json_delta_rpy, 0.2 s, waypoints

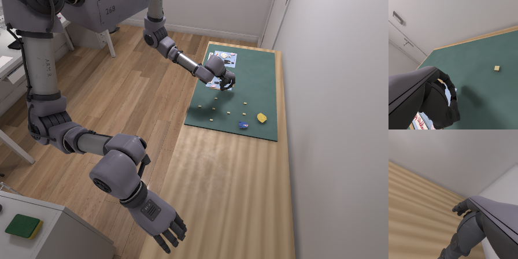R 486 -386 1040, 0 0 -100, 100 0 0, 96, tips 15 -12 123, 26 105 124, 5 106 125, -16 106 122, -40 102 103. L 313 385 860, 1 -1 -100, -28 -96 0, 1, tips 15 -33 109, 22 -55 110, 5 -44 65, -12 -42 58, -28 -39 53. Base. Camera 627 -488 1654, -31 53 -79, 84 53 3

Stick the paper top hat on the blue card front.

{"right": {"position": {"x": 0.1, "y": 0.1, "z": 0.0}, "thumb": {"thumb_x": 0.0, "thumb_y": 0.1, "thumb_z": 0.0}}, "left": {"position": {"x": -10.6, "y": 53.1, "z": -9.9}, "rotation": {"roll": 0.3, "pitch": 0.4, "yaw": 40.7}, "grip": 0.00, "thumb": {"thumb_x": 1.0, "thumb_y": -4.9, "thumb_z": -2.0}, "index": {"index_x": 0.0, "index_y": 4.0, "index_z": -2.1}, "middle": {"middle_x": 0.0, "middle_y": 0.0, "middle_z": -0.5}, "ring": {"ring_x": 0.1, "ring_y": 0.1, "ring_z": 0.2}, "little": {"little_x": 0.2, "little_y": -0.1, "little_z": -0.1}}, "base": {"forward": 0.2, "left": 0.2, "turn_left": 0.0}}
